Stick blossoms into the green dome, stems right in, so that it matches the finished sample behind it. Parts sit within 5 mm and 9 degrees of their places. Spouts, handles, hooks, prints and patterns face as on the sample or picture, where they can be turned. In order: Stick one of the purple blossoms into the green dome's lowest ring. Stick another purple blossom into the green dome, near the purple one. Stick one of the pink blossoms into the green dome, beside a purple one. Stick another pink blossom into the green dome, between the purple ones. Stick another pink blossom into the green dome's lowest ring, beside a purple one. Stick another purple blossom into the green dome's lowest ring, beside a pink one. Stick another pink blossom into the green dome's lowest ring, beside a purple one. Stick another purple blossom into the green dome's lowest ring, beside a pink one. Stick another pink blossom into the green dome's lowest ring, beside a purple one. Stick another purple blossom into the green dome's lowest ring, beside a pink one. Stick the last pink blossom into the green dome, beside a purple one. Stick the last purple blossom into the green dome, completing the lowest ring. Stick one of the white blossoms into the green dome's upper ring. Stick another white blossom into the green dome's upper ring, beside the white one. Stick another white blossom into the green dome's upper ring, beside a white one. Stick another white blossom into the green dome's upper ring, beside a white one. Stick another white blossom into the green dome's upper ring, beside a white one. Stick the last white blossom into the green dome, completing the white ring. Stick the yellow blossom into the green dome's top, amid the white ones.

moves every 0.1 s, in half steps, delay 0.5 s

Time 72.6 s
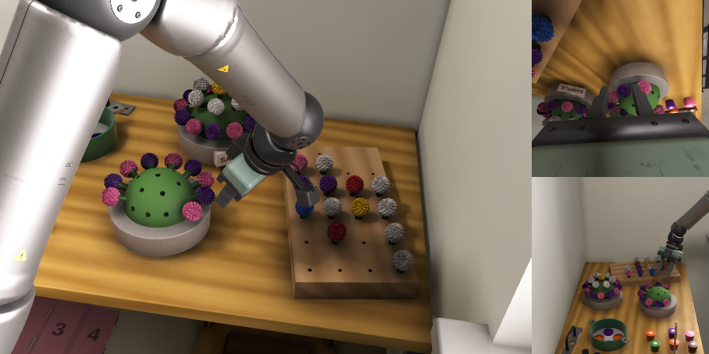C539 R496657435469590531438506422038e467546368

R560508537474504471500
R558506536474504471500
R554506534474504471500
R549506529474504471500
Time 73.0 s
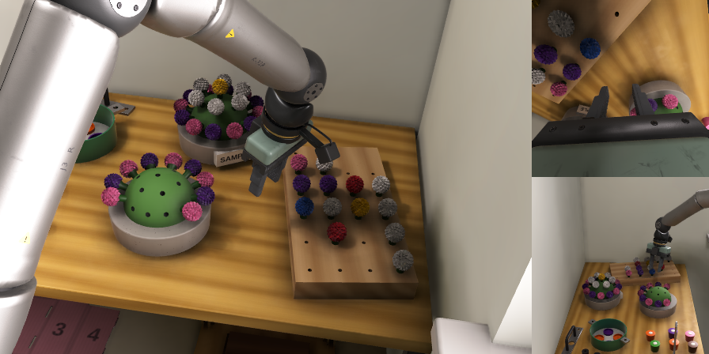C539 R510658443489599512436502423038e464553382

R544506525474504471500
R538504522475504473500
R529504518480502477500
R521502513486502483500
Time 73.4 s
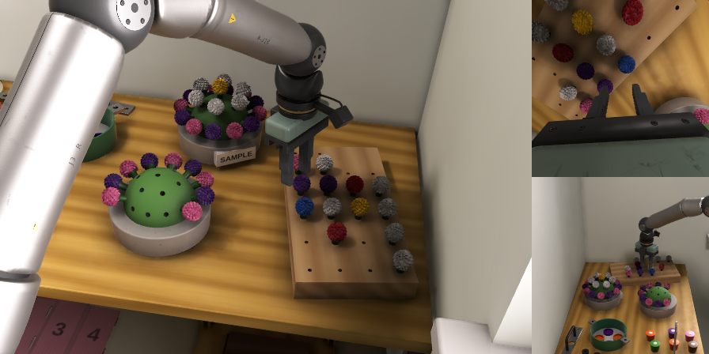C539 R523659451510599491434500425038e461567397

R513500506492500491500
R504502502
R500500500500500500500
hold
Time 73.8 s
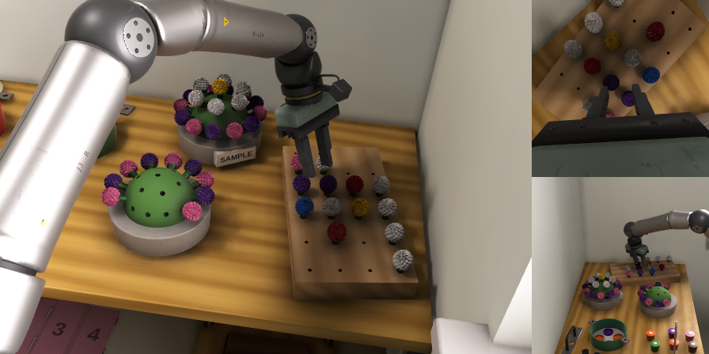C539 R532660457529592472432500427038e460582407

hold
R504524495
R509544492
R509544492
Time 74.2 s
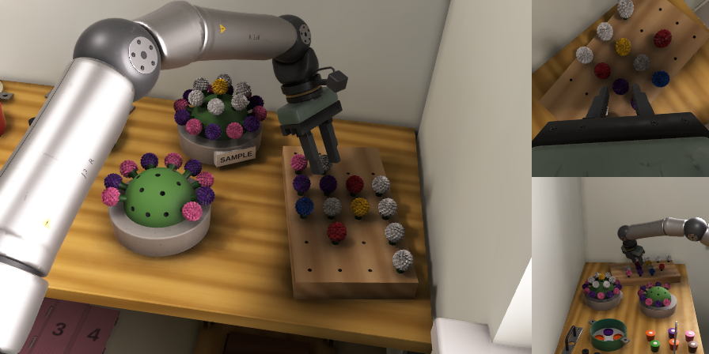C539 R534661458534588468432500427038e460586408

R506530494
R502518496
R502510499500500500483
R500504500
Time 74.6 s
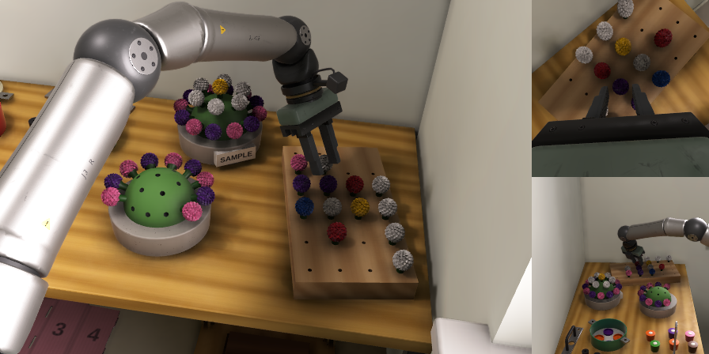C539 R535664457534588468431500427038e460588409

R500504500
R500500500
R500492500
R500476500
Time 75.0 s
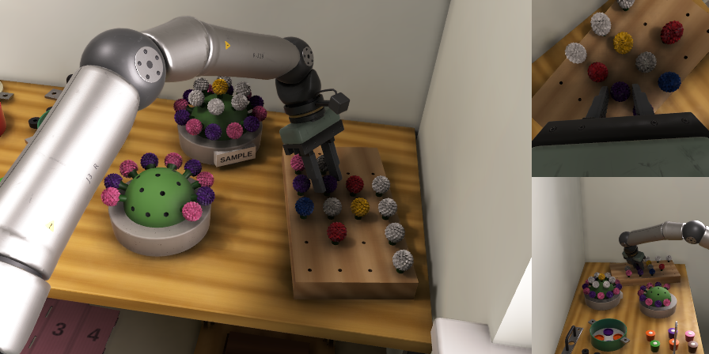C539 R536670456534588468431500427038e461590410

R500458500
R500446500500500500496
R499440498
R491440489506504503500
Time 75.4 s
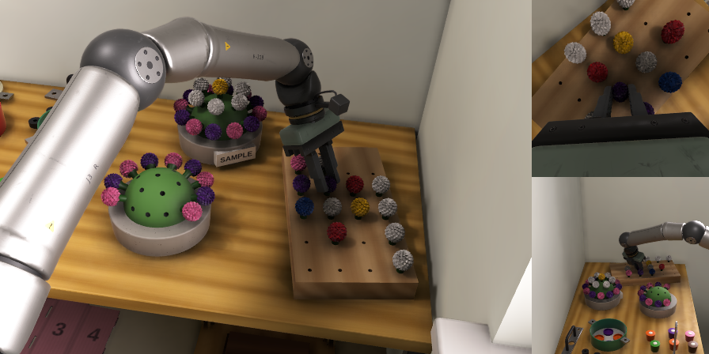C539 R536670456534588468431500427024e461589409

R481442479516506507500
R466448469525510511500
R450458464529514514500
R437468462531514514500
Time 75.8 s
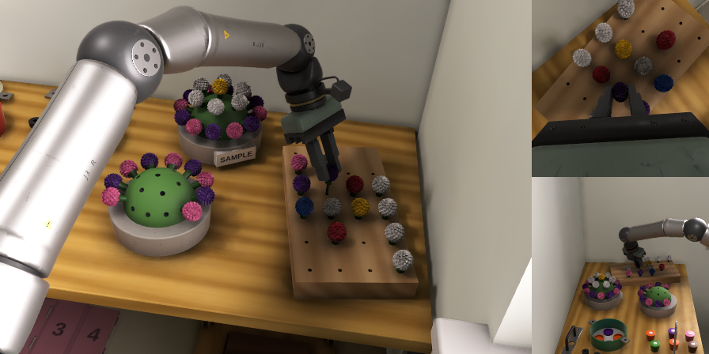C539 R536660456534588468431500427024e460584407

R426476460532514516500
R417484456532514519500
R411490457530514520500
R405496455528516521500
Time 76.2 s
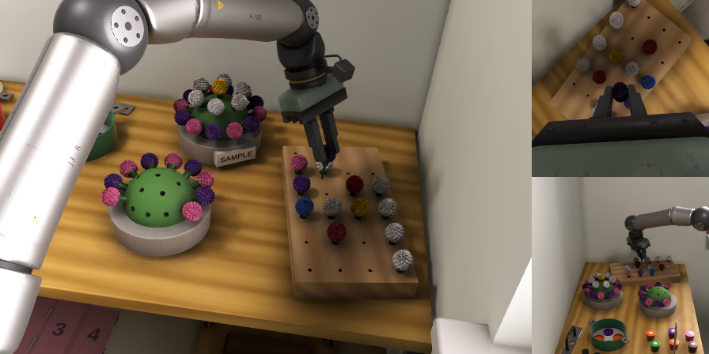C539 R530648451527594479427506432024e455565397

R404500454528516521500
R405506455528514521500
R408510456527514523500
R413514458527514523500
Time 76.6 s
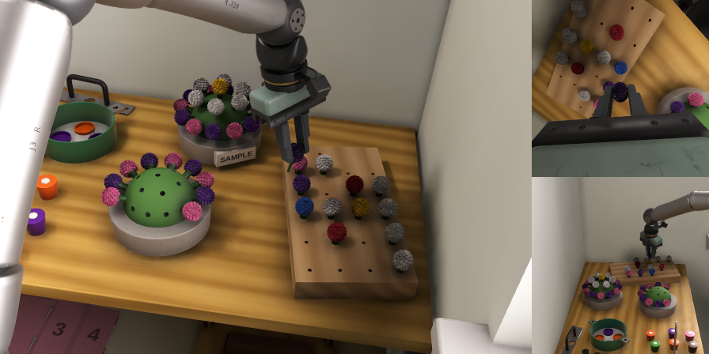C539 R513644442514599501419512442024e448546379

R421520458526514524500
R430528459527512526500
R444536463527512526500
R460544467525512527500
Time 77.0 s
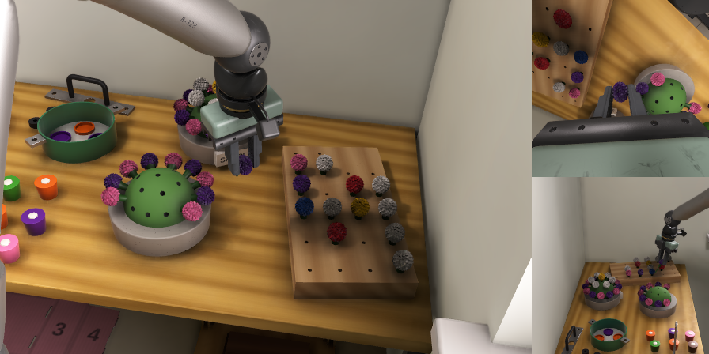C539 R492644432500598522411510455024e444535360

R473548474522512526500
R489550481519510521500
R496544486516508516500
R500526493
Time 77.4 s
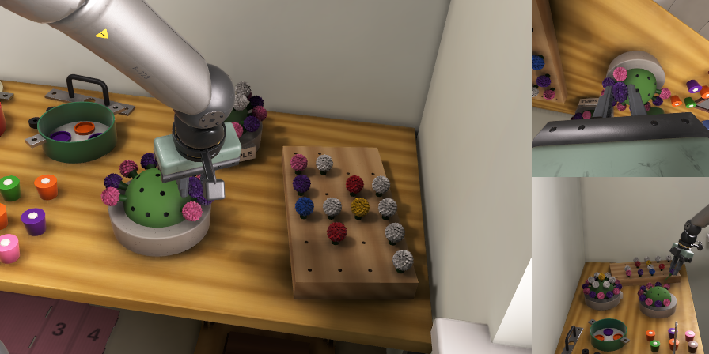C539 R476650423486590542406501465024e445532349

hold
hold
hold
R499502510
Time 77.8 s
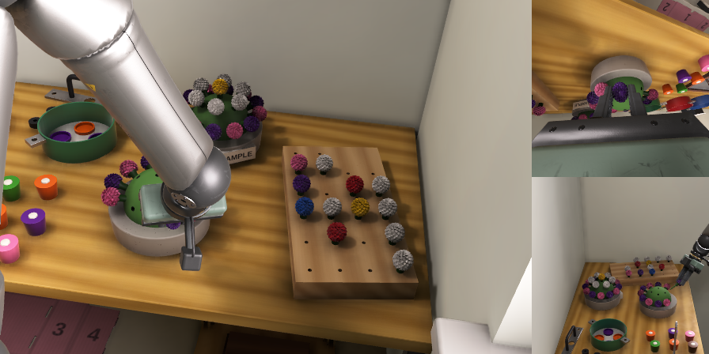C539 R471660417475578557404490473024e454536356

R494504517
R491510524
R492512526
R490512531
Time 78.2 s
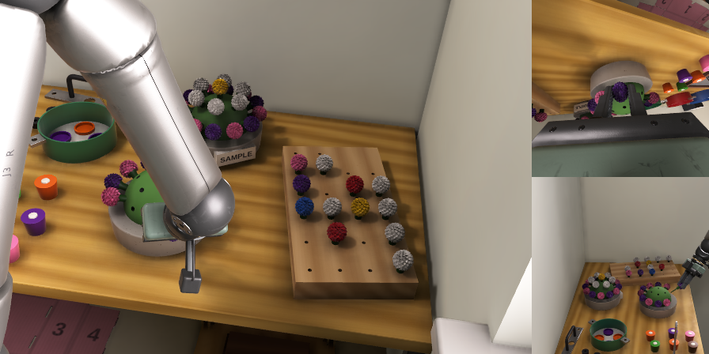C539 R471662417474577559404488474024e455536357

R489514537
R488514532
R490510527
hold
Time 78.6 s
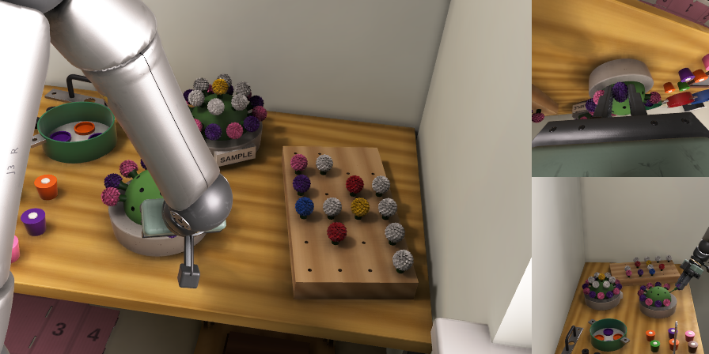C539 R470664420474577559404488474024e455537360

R494504510
hold
hold
R496502505501500502510
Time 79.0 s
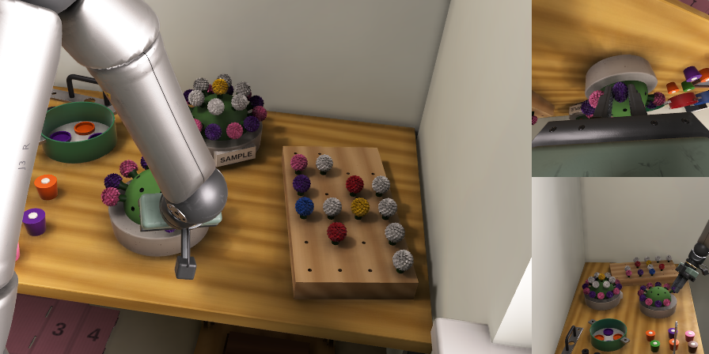C539 R468666426474577559404488474024e456539364

R498500501501500502507
R501496497
R503488494
R507472484
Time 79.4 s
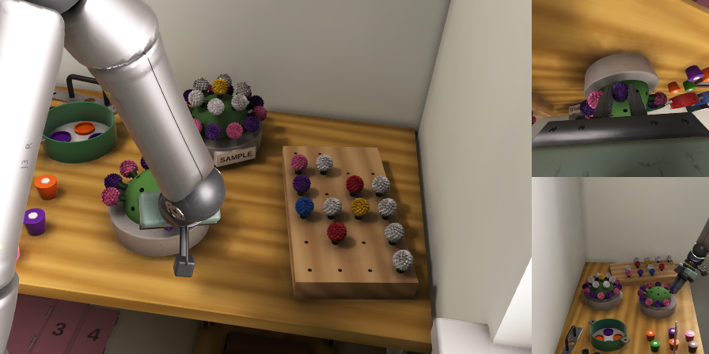C539 R468666427475577559404488474024e456539364

R512456477501498497507
R515458482500496493500
R519470496498494485500
R523480508497490474500
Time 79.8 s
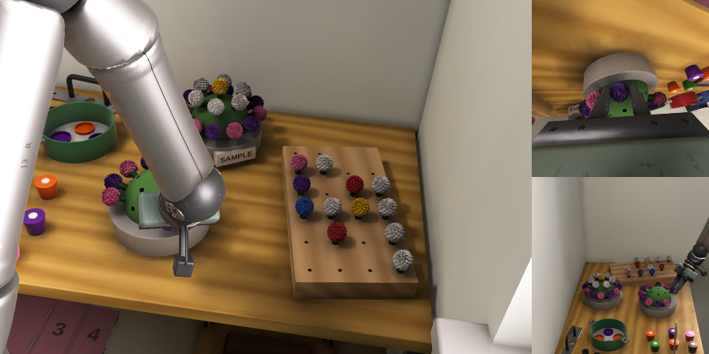C539 R468665427474577559404488474031e455539363

R525486511495486468500
R528490516494484466500
R530492520494484466500
R529494522494484466500
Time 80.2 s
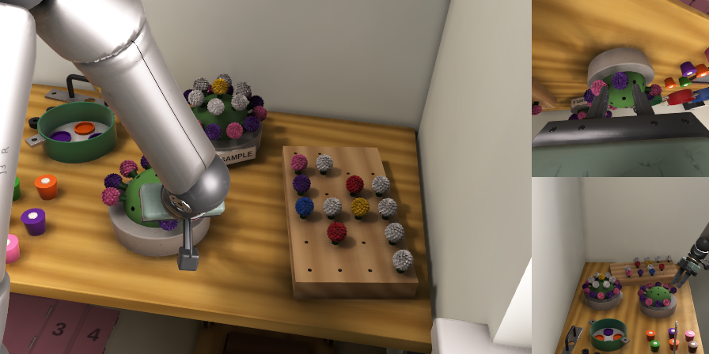C539 R470657423476577559404492472038e451534354

R531498526493484465500
R533498529492482466500
R533500529491482468500
R534502531491484468500
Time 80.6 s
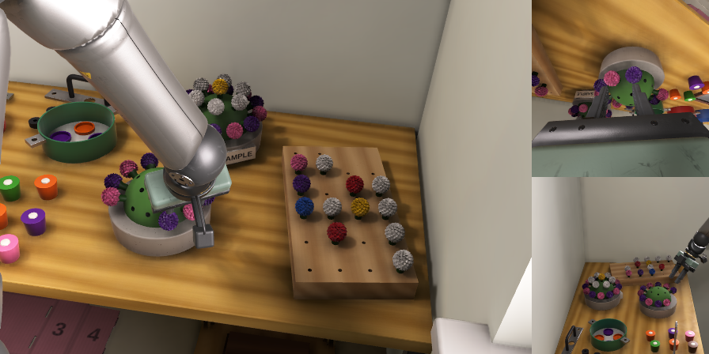C539 R476654426489584554409513462038e448533352

R533502534488484468500
R534504536488482468500
R535506537488482468500
R537508536487484469500
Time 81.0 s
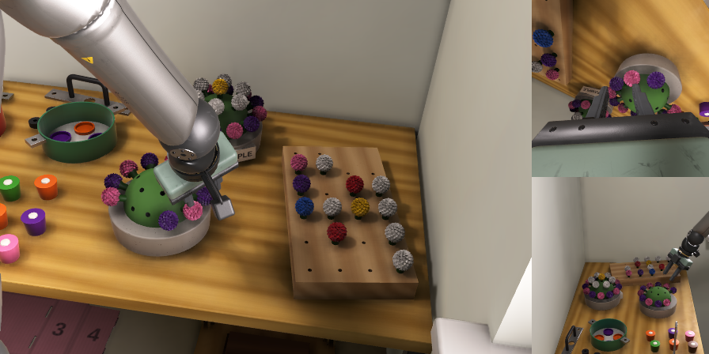C539 R483654432505587549421533449038e446534356

R535508537484484468500
R536508539484484468500
R536508542485484470500
R535508540483484471500
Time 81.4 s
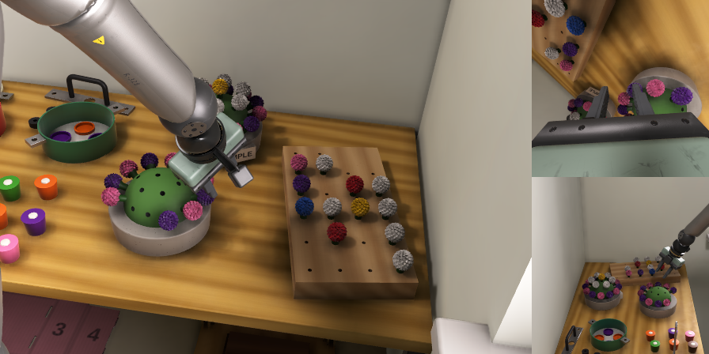C539 R491655439520588543438545436038e441538366

R535508540480484470500
R535508540480484470500
R534508538481484472500
R534508536480484473500
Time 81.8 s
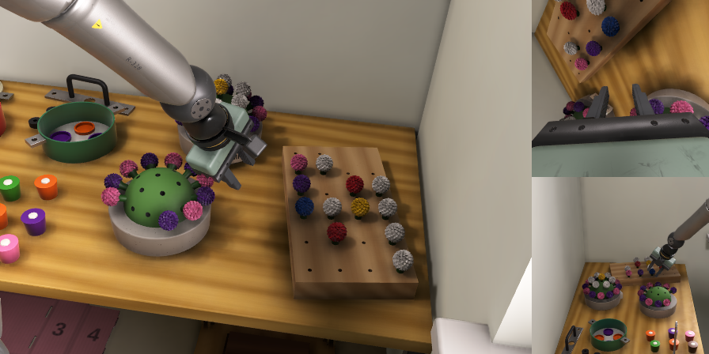C539 R499656448536586536459549423038e431546381

R532508535477486472500
R529506534477486472500
R527504531478486474500
R525504527478488474500
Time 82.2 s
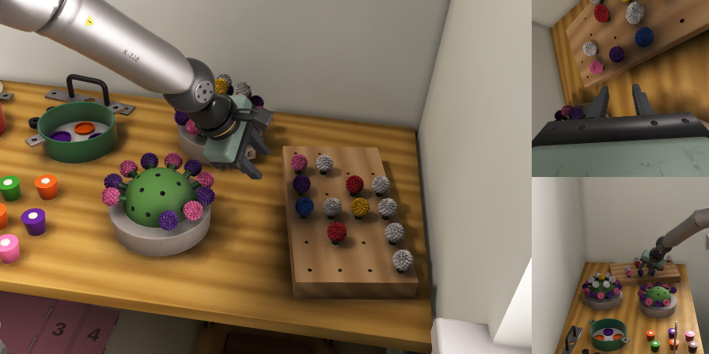C539 R507658457551581529480544413038e421558394

R521506525475488473500
R517504522473488474500
R514504517474488476500
R510504513479490480500
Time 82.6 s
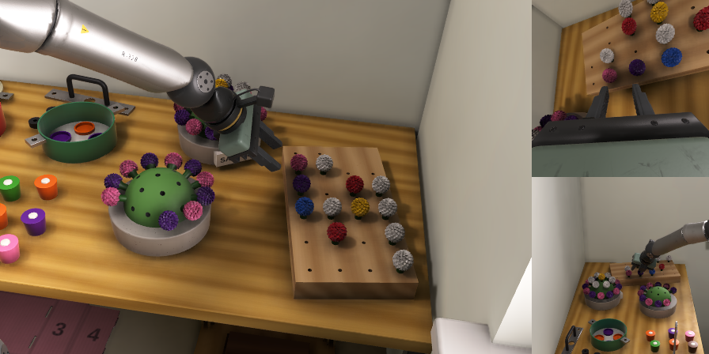C539 R514660465564573522498530405038e414573404

R508502509485494486500
R505502504493498492500
hold
R500500500
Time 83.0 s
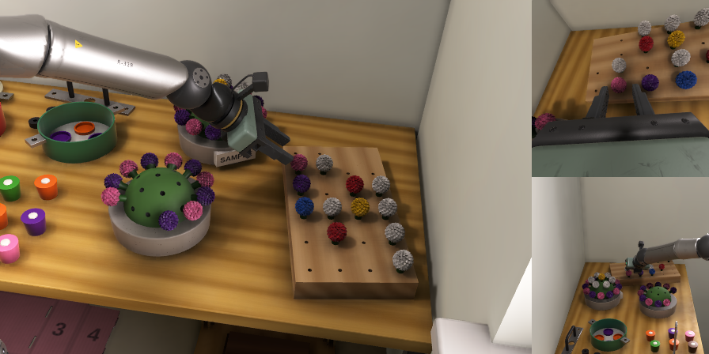C539 R518660470576563515512510401038e408589410

hold
R503504501
R510520501
R519538501
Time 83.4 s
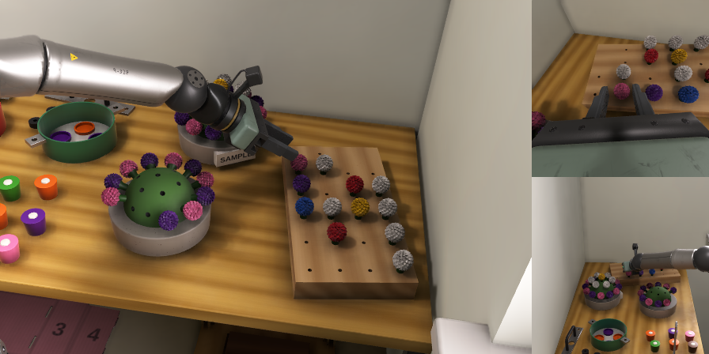C539 R520661472581557513516500401038e406594412

R520538502
R515528503
R508516502
R503510501500500500483
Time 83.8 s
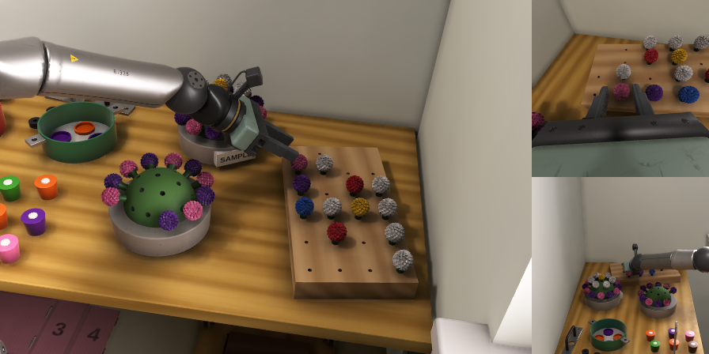C539 R521663472581557513516500401038e407596413

hold
R502502499
R500498500
R500492500
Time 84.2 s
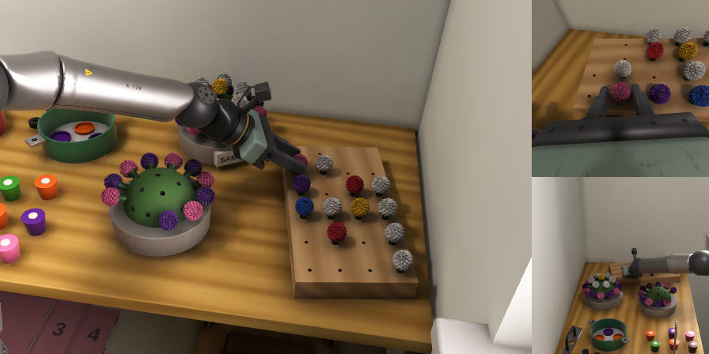C539 R524669472581557513516500401038e410600415

R500476500
R500460500
R500446500500500500496
R499440498
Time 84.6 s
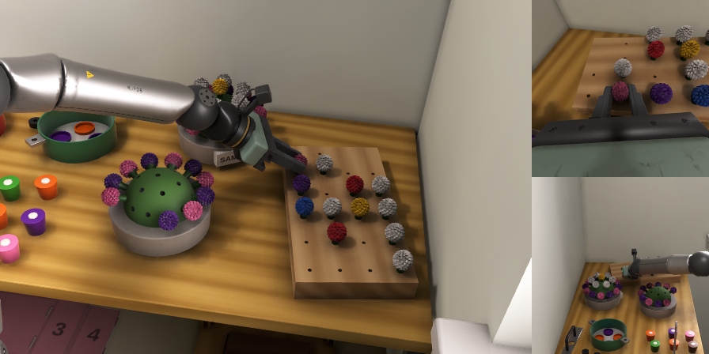C539 R524670472581557513516500401025e410600415

R490446490505504501500
R476456479513508502500
R468464468519512505500
R460470458526518508500
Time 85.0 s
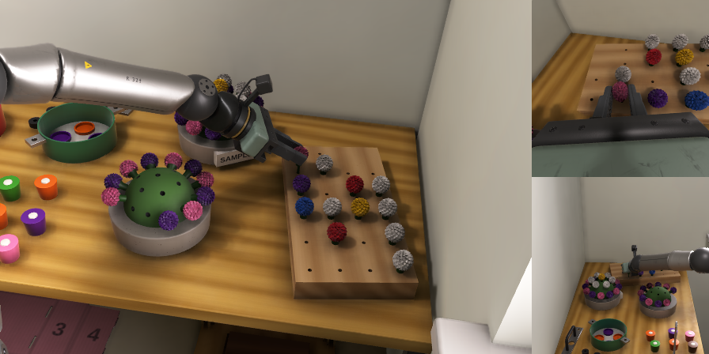C539 R524661472581557513516500401024e410595413

R451478452530520508500
R445480449530520508500
R441482442528520509500
R439486438528520509500
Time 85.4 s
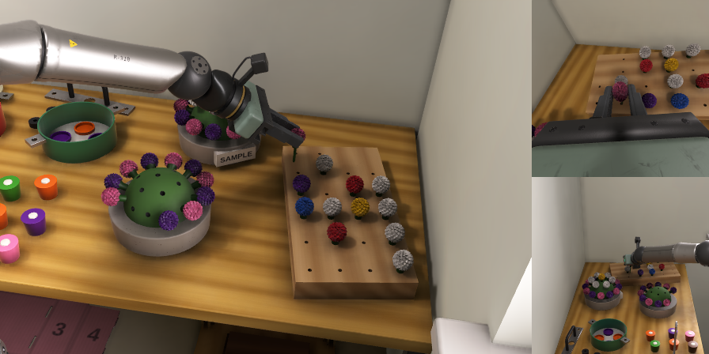C539 R520651468580558514510509401024e405586408

R434490437528520509500
R430492434528522509500
R429492432528522509500
R428496435527522510500
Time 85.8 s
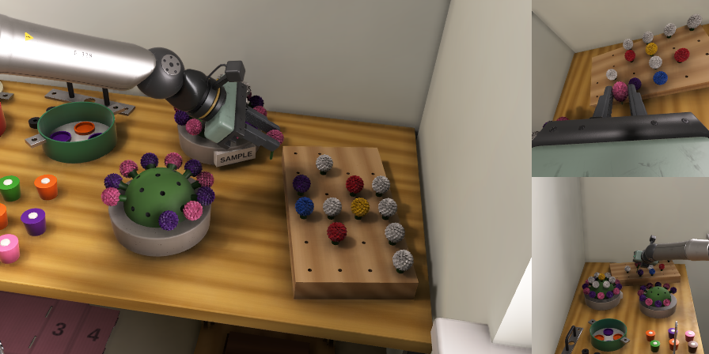C539 R508647456578560515494532405024e392579399

R429498437527522510500
R430502439526522508500
R432506442526522508500
R435508447528522509500
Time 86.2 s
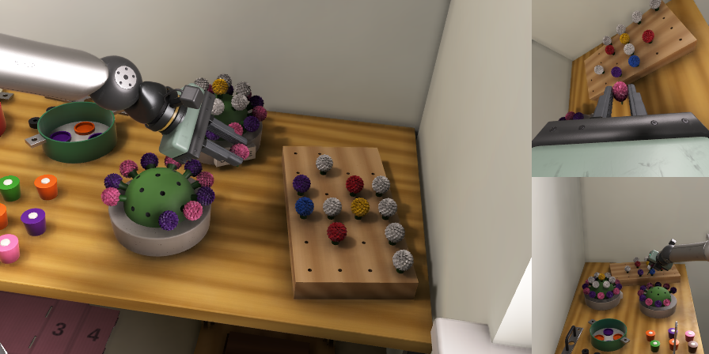C539 R492645442577562517477551417024e378574385

R440514452527522510500
R441522458527522510500
R447530468527522510500
R454536476527522510500
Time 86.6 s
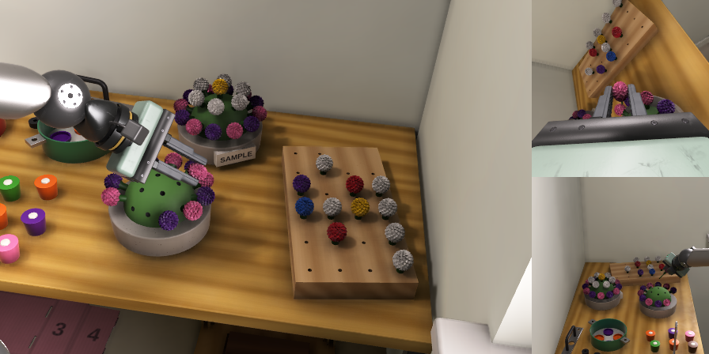C539 R477645428575564518461564434024e363575370

R463542484527522510500
R472546488525520511500
R482544492519516510500
R490536494513512506500e500506504
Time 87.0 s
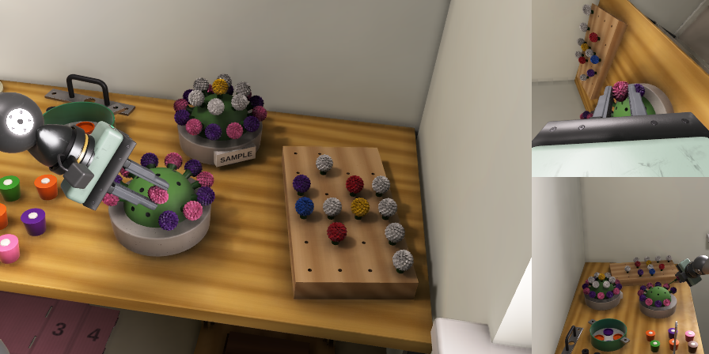C539 R464649419573566519446572457024e353581356

R496520498e500502504
Re501498502
R500500500500500500500
hold
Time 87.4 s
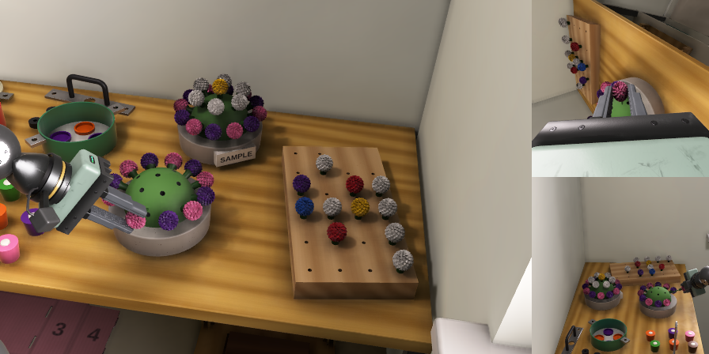C539 R457659416571567520436574479024e348588352

R498502501
R498504508
R500508516
R502510524
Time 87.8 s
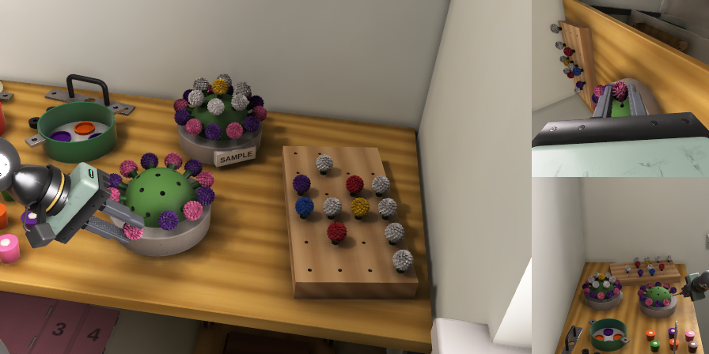C539 R457662415571568520434574483024e348588353

R505512529
R507514533
R508514537
R507512533
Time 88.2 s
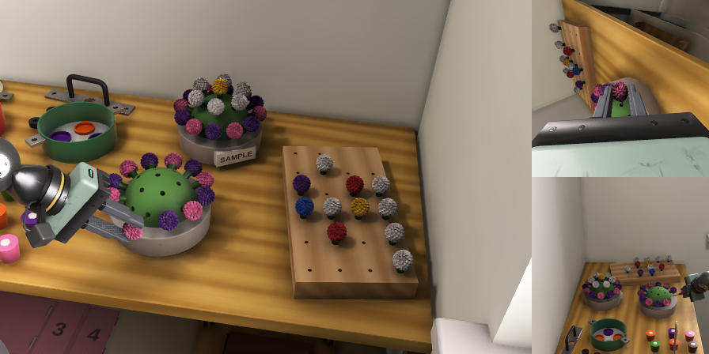C539 R457663417571568520434574483024e348589354

R505510525
R501506518503498501500
hold
hold
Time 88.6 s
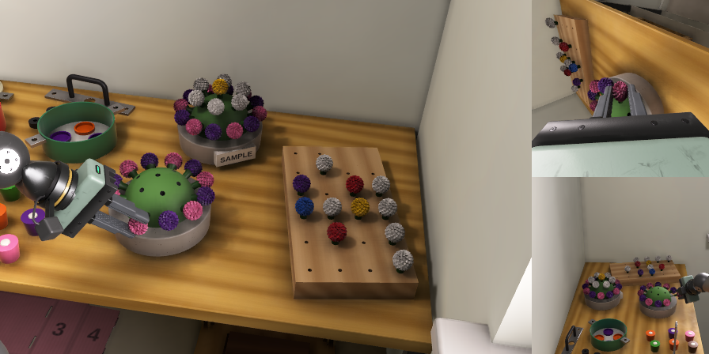C539 R458665423571568519434574483024e350592360

R500502504503498501514
R498500501
R498496497500500500500
R494488497
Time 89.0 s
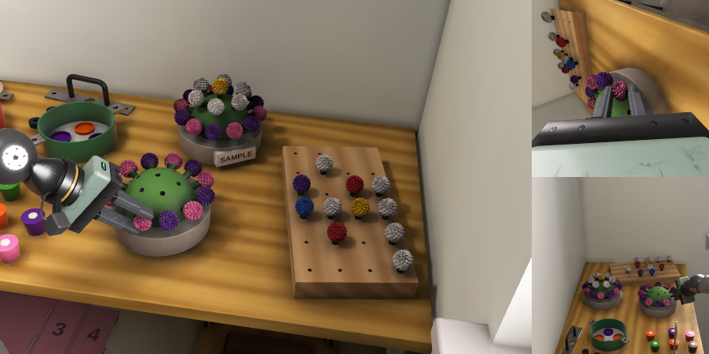C539 R459666425571568520434574483024e350593363

R481474495
R474456492
R492450502492498502500
R520452519484496505500
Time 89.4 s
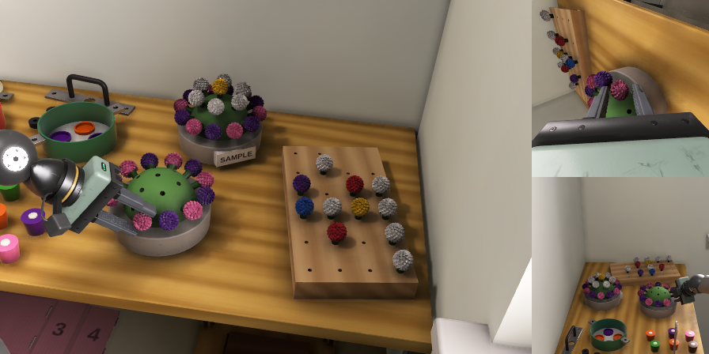C539 R458666425571568520434574483038e350593362

R547460530474496508500
R566468534467494510500
R581482541465492511500
R589492543465492511500
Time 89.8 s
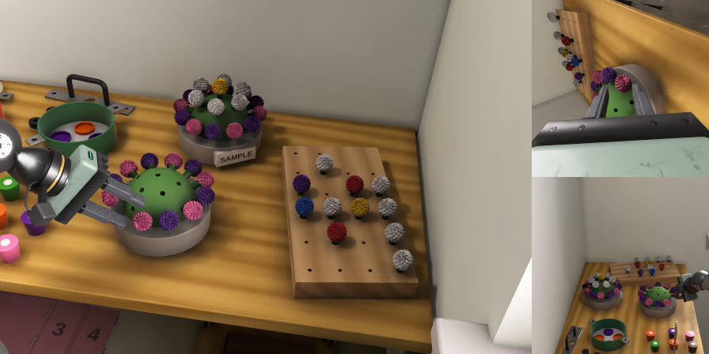C539 R455658425570569519434573481038e349591357

R593500546465492511500
R595508545466492513500
R594514543465492515500
R594518543468490516500
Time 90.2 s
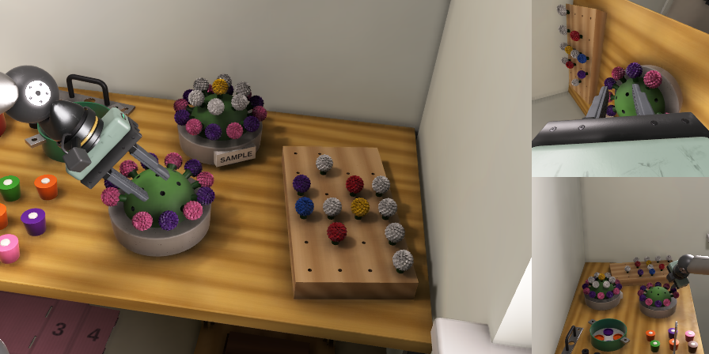C539 R469651432564576506431561462038e363581375

R592522544468490516500
R591524542468490516500
R589526543469490518500
R586526541471492517500
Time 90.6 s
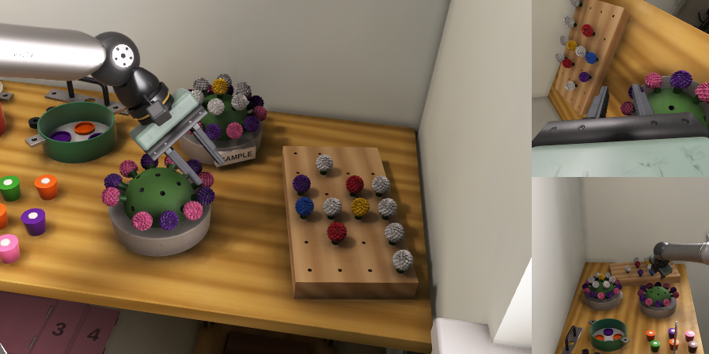C539 R489652442557582487428541444038e387580397

R574522536476492514500
R557518527483494510500
R530508515492498507500
R508504507
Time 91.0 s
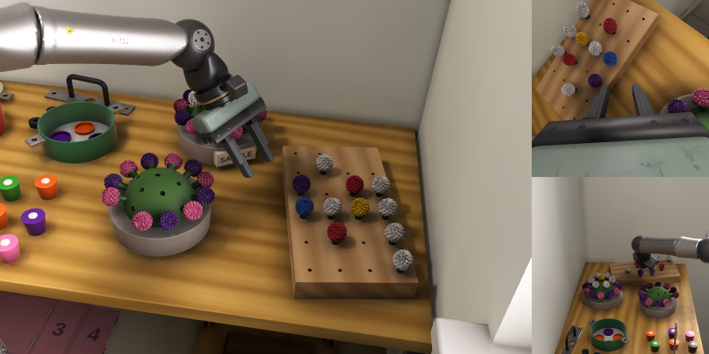C539 R509657452547583470429516431038e415588412

hold
hold
R504520495
R509542492
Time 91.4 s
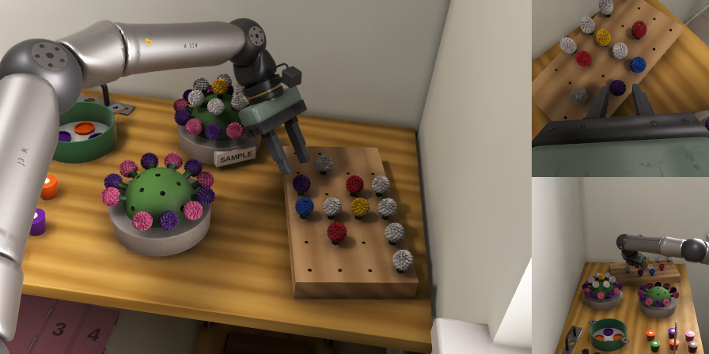C539 R522661458541582460431499428038e435598417

R509544492
R508532493
R504516495
R503508498500500500483
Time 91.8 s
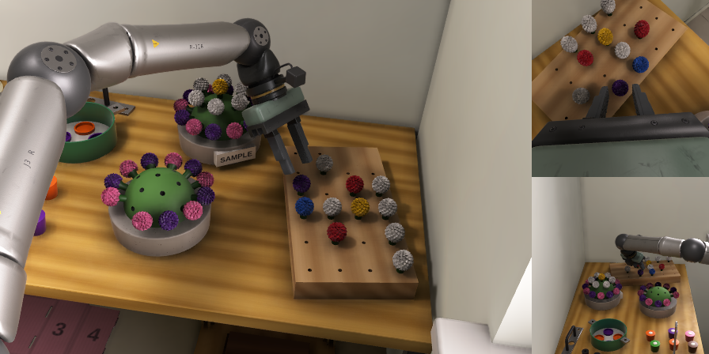C539 R522662457541582460431500428038e435599417

R500504500
R500504500
R500500500
R500492500e493502500
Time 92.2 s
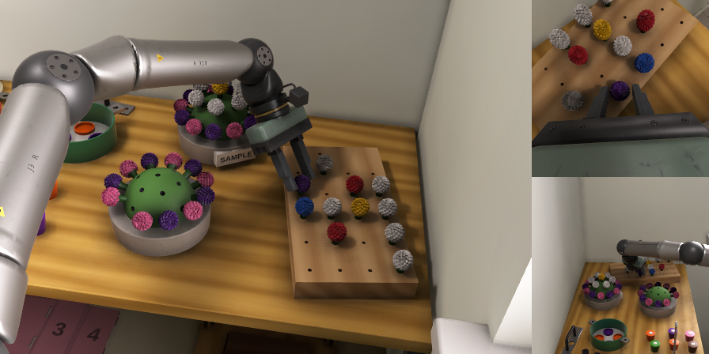C539 R524670456541582460431500428038e436602418

R500476500
R500460500
R500446500500500500496
R497440499502500499500
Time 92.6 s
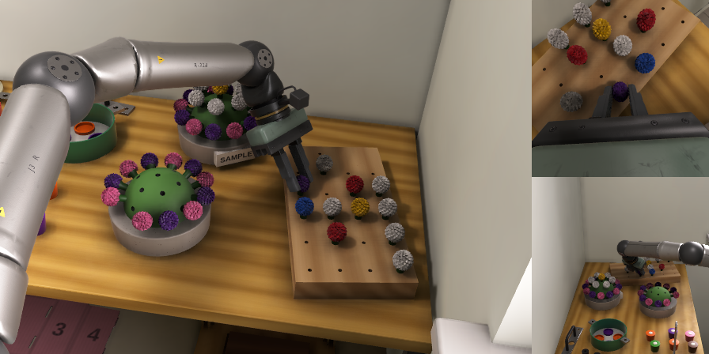C539 R524670456541582460431500428024e436602418

R484446493504502495500
R468456484509506492500
R452464477518512487500
R444468470525516483500
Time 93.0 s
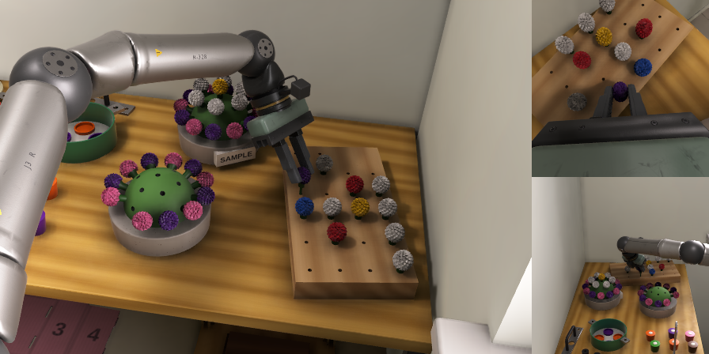C539 R524662456541582461431500428024e435599417

R433474464527516482500
R424476461528516484500
R416478458529518486500e389470448
R412482456529518486500
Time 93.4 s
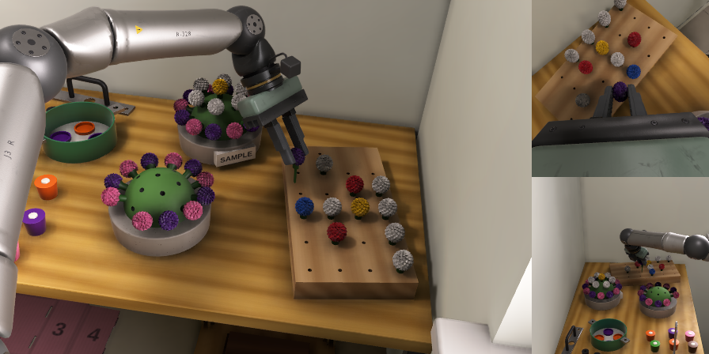C539 R518652453544583465428510431023e424589414

R410486455527516487500
R407488454527516487500
R408492456530518488500
R406494457530518488500
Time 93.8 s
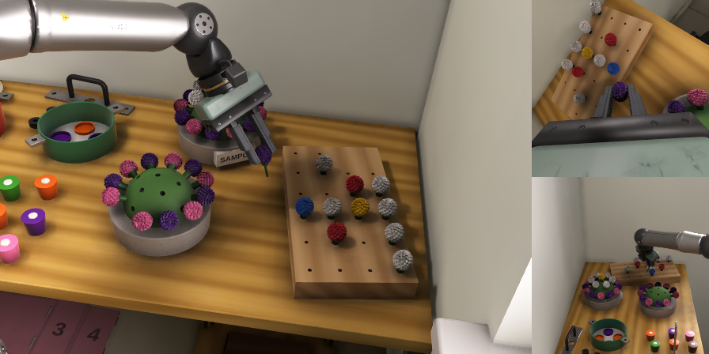C539 R501646444551583478423533446023e400580404

R410498460529516490500
R412504463529516490500
R418512469531516489500
R421520474532516491500
